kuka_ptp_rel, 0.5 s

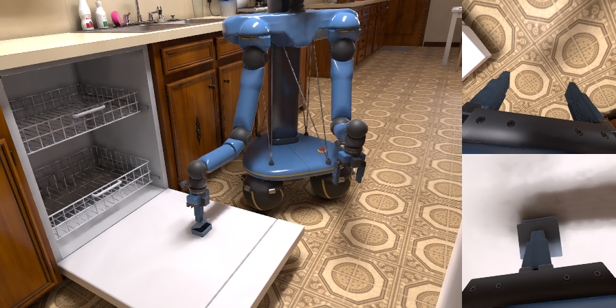R joints 47 17 76 0 -88 -92, 408 -566 206, 6 -6 -100, -71 70 -8, 0. L joints -20 16 100 5 -114 21, 494 46 330, 0 -8 -100, 2 100 -8, 94. Torso joints 120. Camera 1552 -644 1024, -89 18 -42, 22 97 -5

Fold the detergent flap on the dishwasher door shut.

R: PTP_REL {A1 -0.51, A2 0.83, A3 -6.65, A4 -0.02, A5 5.62, A6 0.50}
R: GRIP(0.4)
L: PTP_REL {A1 -0.10, A2 0.15, A3 -0.37, A4 -0.12, A5 0.04, A6 0.05}
